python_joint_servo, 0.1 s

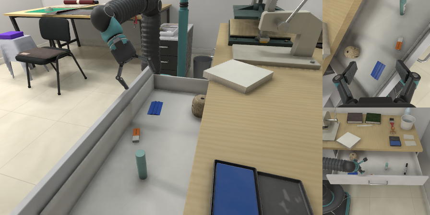R joints 4 -15 111 38 76 -44, 427 114 162, 21 58 -79, 58 -72 -38, 96. Torso joints 122. Camera 950 350 443, -78 -25 -57, -29 96 -2
arm.servo_j([0.069, -0.256, 1.932, 0.661, 1.320, -0.761])
arm.gripper.move(0.096)
torso.move(0.122)

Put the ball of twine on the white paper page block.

arm.servo_j([-0.076, -0.377, 2.030, 0.597, 1.196, -0.728])
